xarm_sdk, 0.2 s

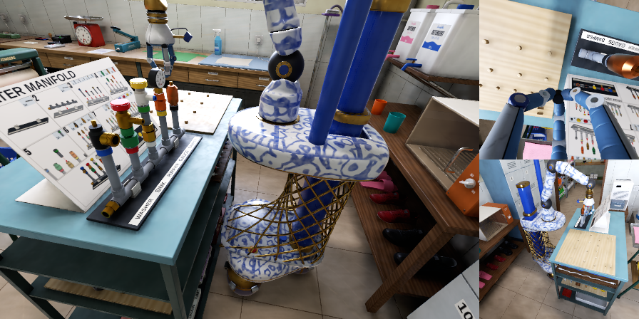R 472 -5 1022, 0 0 -100, 33 94 0, 10, tips 0 -15 146, 10 6 146, -10 6 146. Base. Camera 99 754 1235, 9 -81 -58, -99 -16 6
arm.set_servo_cartesian([472.2, -4.6, 1022.4, -179.7, -0.2, 160.5])
arm.set_gripper_position(61)
arm.move_thumb(0.0, -14.9, 146.1)
arm.move_index(10.3, 6.3, 145.7)
arm.move_middle(-10.5, 6.4, 145.8)
base.move(0.0, 0.0, 0.0)

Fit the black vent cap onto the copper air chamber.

arm.set_servo_cartesian([449.4, 32.0, 1055.2, -179.4, -0.5, 160.0])
arm.set_gripper_position(48)
arm.move_thumb(0.0, 5.9, 134.0)
arm.move_index(-11.9, -9.2, 127.8)
arm.move_middle(13.5, -7.4, 127.9)
